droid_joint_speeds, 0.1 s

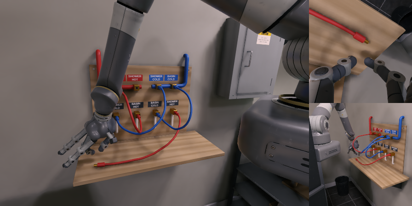R joints -25 52 -9 103 -17 5 -49, 672 160 75, 38 -1 -92, 10 99 3, 16, tips 0 -21 176, 30 124 157, 0 18 178, -30 125 157. Torso joints 858. Camera 111 442 435, 63 -73 -25, -75 -66 3

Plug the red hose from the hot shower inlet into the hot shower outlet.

[0.66, -0.01, 0.66, -0.12, -0.49, 0.39, -0.77, 0.90, 0.000, 0.000, 0.000, 0.000, 0.000, 0.000, 0.000, 0.000, 0.000, 0.000, 0.000, 0.000, 0.000]
